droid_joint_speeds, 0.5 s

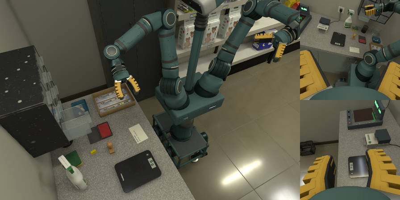R joints 49 -37 -26 119 42 67 85, 189 -478 1363, 87 2 -49, 3 -100 1, 50. L joints -39 -15 -20 102 40 82 113, 328 88 1498, -6 -91 -40, -99 0 16, 87. Torso joints 175. Camera 758 -653 1990, -59 29 -75, 44 90 0

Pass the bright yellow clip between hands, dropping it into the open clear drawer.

[0.08, 0.15, -0.20, 0.34, 0.22, -0.69, -0.22, 0.45, 0.00, 0.00, 0.00, 0.00, 0.00, 0.00, 0.00, 0.00, 0.000]
